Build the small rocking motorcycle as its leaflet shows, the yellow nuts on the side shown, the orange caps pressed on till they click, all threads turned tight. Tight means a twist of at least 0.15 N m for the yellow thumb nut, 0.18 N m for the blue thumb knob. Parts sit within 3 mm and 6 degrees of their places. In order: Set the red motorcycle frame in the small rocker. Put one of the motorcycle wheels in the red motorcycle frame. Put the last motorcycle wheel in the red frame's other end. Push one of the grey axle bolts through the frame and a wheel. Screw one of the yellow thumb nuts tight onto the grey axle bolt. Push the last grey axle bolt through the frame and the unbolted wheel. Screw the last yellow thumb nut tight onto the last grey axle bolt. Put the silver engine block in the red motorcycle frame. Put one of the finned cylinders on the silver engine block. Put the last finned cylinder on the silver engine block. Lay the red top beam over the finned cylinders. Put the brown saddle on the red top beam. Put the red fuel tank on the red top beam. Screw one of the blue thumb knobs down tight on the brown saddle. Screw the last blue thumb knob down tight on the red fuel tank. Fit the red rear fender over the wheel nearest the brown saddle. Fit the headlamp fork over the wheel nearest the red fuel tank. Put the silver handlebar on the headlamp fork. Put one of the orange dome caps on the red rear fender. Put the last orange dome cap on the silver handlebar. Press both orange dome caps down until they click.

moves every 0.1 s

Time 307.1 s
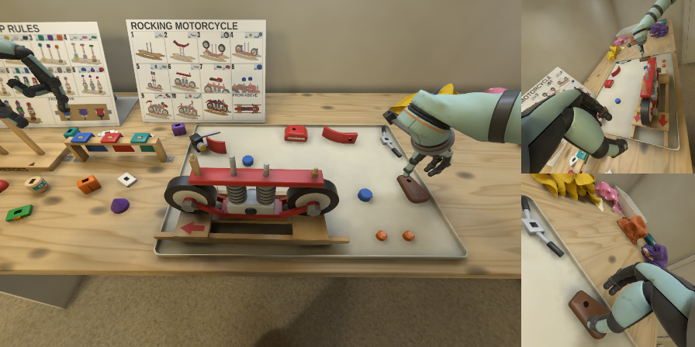C549 R595596336500600499598500519047t513510605i518569605m504569605e609523273 L427541314524594475429500430023t513485604i512437605m506464562e374523244 E500531

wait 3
R499498500
hold
R500499499
hold
hold
R501505498
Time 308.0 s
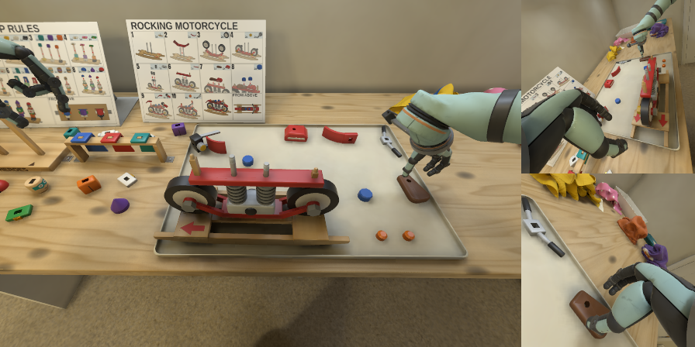C549 R595596336500600499598500519047t513510605i518569605m504569605e608523273 L427541314524594475429500430023t513485604i512437605m506464562e374523245 E500531

R501511498
R501515498501500500500
R501516498
R501513498
R501508499
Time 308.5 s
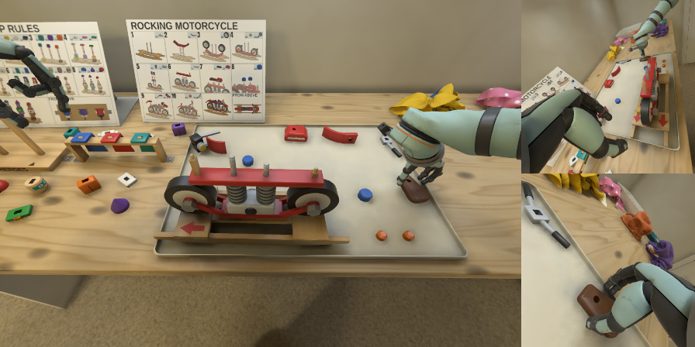C549 R596604336500600500598500519047t513510605i518569605m504569605e609527274 L427541314524594475429500430023t513485604i512437605m506464562e374523244 E500531

R500505499
R500504499
R500503499
R500501499
R501500499
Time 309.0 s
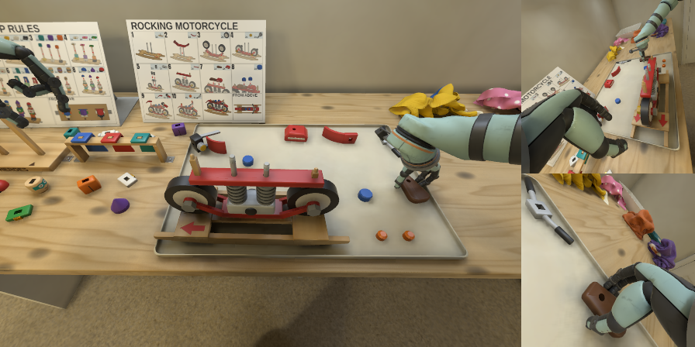C549 R596607336500600500598500519046t513510605i518569605m504568605e608528275 L427541314524594475429500430023t513485604i512437605m506464562e374523245 E500531

R501500499m500501500
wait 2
Rt500505500i500495501m500496501
hold
Ri500495500m500495500
Rt500504500i500494500m500501500
